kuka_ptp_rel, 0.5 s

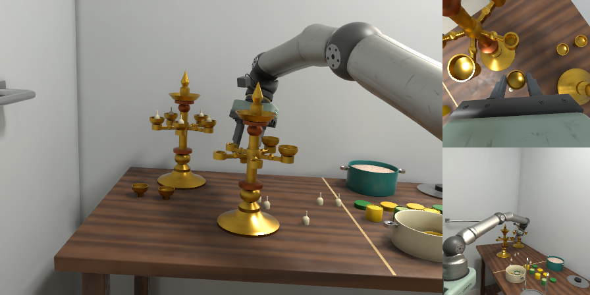R joints 16 64 -14 40 32 95 46, 679 -165 141, -13 42 -90, 96 29 0, 41. Torso joints 480. Base. Camera -4 566 376, 71 -67 -23, -68 -73 5

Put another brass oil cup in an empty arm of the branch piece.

PTP_REL {A1 -3.64, A2 -5.23, A3 -0.50, A4 0.17, A5 -1.20, A6 7.96, A7 -3.90}
GRIP(31.1)
